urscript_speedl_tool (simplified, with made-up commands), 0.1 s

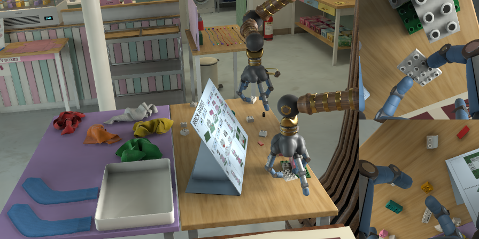R 299 752 1835, 0 100 0, -98 0 -20, 38, tips 0 -29 162, 146 0 158, 0 29 163, -146 0 157. L 336 860 1337, 0 100 0, 96 0 29, 41, tips 0 32 162, 132 0 169, 0 -29 162, -128 0 171. Base. Camera 909, -3 41 91, 100 8 0

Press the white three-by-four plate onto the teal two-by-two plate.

right: speedl(in_tool([0.000, 0.000, 0.000, 0.00, 0.00, 0.00]), a=5)
right: rq_move(205)
right: set_thumb([0.000, 0.000, 0.000])
right: set_index([0.000, 0.000, 0.000])
right: set_middle([0.000, 0.000, 0.000])
right: set_ring([0.000, 0.000, 0.000])
left: speedl(in_tool([0.076, 0.076, -0.161, -0.02, -0.01, 0.48]), a=5)
left: rq_move(221)
left: set_thumb([0.000, -0.010, 0.000])
left: set_index([0.000, 0.000, 0.000])
left: set_middle([0.000, 0.000, -0.010])
left: set_ring([0.021, 0.000, 0.003])
set_base([0.000, 0.000, 0.00])
